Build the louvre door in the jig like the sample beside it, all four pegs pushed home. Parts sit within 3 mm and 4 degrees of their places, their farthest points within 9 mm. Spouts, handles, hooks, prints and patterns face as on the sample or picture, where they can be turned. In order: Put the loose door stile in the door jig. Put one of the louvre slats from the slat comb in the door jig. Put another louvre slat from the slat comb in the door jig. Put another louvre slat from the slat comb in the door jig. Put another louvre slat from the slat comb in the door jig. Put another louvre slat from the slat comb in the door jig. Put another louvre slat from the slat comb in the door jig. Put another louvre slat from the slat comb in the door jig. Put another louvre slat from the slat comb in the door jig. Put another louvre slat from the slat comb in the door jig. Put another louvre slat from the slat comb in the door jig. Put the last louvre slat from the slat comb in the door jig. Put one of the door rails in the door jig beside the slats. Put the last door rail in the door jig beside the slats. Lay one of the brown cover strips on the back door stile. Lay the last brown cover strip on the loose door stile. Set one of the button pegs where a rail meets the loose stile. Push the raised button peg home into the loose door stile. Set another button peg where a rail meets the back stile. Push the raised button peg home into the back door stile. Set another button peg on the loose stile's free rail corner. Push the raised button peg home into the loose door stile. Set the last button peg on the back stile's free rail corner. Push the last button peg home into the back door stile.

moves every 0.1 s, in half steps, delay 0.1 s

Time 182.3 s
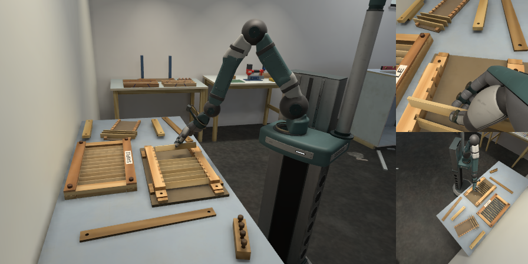C522 R481629533444566451478546586003t515538624i521554625m504556625e554502526

R489524524503502502500
R493524512
R500520500
R501510496
R501504498
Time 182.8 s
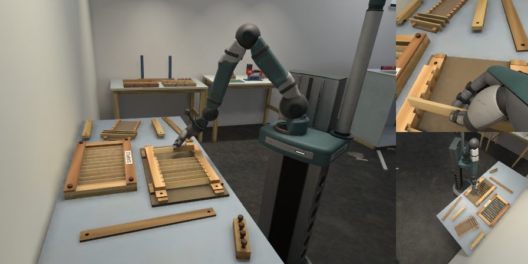C522 R479634535443566451478545587003t515538624i521554625m504556625e550506528

hold
hold
R501500498499502504500
R503502500497504508500
R505508496498504506500m500497499
R508514496
